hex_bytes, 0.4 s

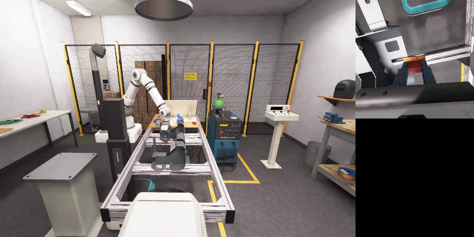R -97 515 1112, 1 100 0, 16 0 99, 27. Base. Camera 638, 0 30 96, 100 0 0

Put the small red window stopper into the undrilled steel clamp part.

72C5789D78118126C8FFF800800800
